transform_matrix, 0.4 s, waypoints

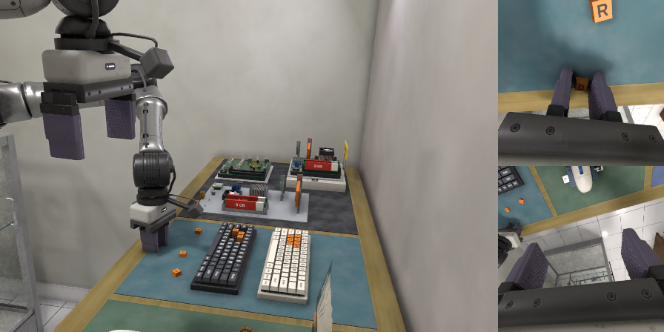R 614 -96 333, 0 0 -100, 0 -100 0, 94. L 510 211 12, 0 0 -100, -17 -99 0, 24. Base. Camera 923 -501 452, -26 92 -30, 96 28 3
right matrix: 1.000 0.001 0.001 0.614 0.001 -1.000 0.000 -0.096 0.001 0.000 -1.000 0.333; gripper: 0.094
left matrix: 0.986 -0.166 -0.003 0.510 -0.166 -0.986 0.001 0.211 -0.003 0.000 -1.000 0.012; gripper: 0.024
base: 0.000 0.000 0.000

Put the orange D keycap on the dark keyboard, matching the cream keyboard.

right matrix: 1.000 0.001 0.000 0.614 0.001 -1.000 0.000 -0.096 0.000 0.000 -1.000 0.333
left matrix: 0.986 -0.166 -0.003 0.509 -0.166 -0.986 0.001 0.211 -0.003 -0.001 -1.000 0.013; gripper: 0.009
